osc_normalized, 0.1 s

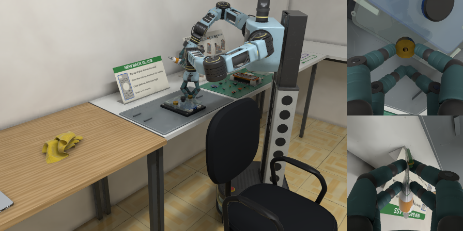R 466 -138 152, 44 16 -88, -40 92 -4, 0, tips 19 -4 129, 19 9 130, -19 13 129, -19 -11 130. L 398 120 52, 0 0 -100, 100 -7 0, 19, tips 19 18 129, 19 -17 131, -19 -3 130, -19 6 131. Base. Camera 301 1733 685, 11 -90 -43, -99 -12 0

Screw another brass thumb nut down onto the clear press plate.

[0.000, 0.000, 0.000, 0.000, 0.000, 0.000, 1.00, 0.000, 0.000, 0.000, 0.000, 0.000, 0.000, 0.000, 0.000, 0.000, 0.000, 0.000, 0.000, 0.000, 0.000, 0.000, 0.000, 0.000, 0.000, 0.92, 0.000, 0.000, 0.000, 0.000, 0.000, 0.000, 0.000, 0.000, 0.000, 0.000, 0.000, 0.000, 0.000, 0.000, 0.000]
